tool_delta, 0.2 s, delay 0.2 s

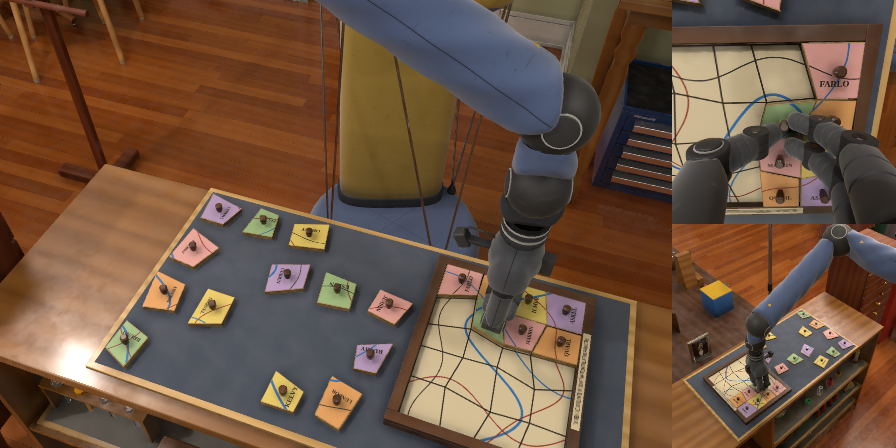R 241 794 548, 0 100 0, 42 -1 91, 3, tips 0 -14 176, 15 13 178, -15 11 177. Base. Camera 1646, 0 74 68, 100 0 0

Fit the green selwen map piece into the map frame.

R500500502500500499504t500497500i500502500m500503500 B500500500
